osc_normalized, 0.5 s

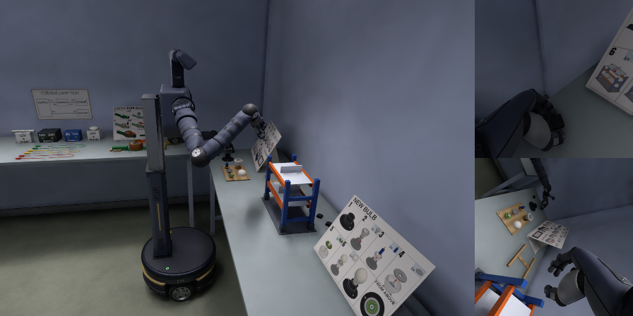R 468 -349 382, 58 1 -82, 3 100 3, 24, tips 15 28 124, 24 67 126, 6 66 126, -10 40 66, -21 39 60. L 459 418 15, 50 -26 -82, -46 -89 0, 23, tips 15 -20 125, 15 -73 126, 6 -43 74, -10 -40 66, -22 -39 60. Base. Camera 34 -1723 855, 20 90 -38, 98 -20 3

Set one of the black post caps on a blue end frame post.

[0.000, 0.000, 0.000, 0.000, 0.000, 0.000, 0.50, 0.000, 0.000, 0.000, 0.000, 0.000, 0.000, 0.000, 0.000, 0.000, 0.000, 0.000, 0.000, 0.000, 0.000, 0.000, 0.000, 0.000, 0.000, 0.000, 0.000, 0.000, 1.00, -0.004, -0.036, 0.000, 0.002, 0.058, 0.002, 0.000, 0.000, 0.000, 0.000, 0.000, 0.000, 0.000, 0.000, 0.000, 0.000, 0.000, 0.000]
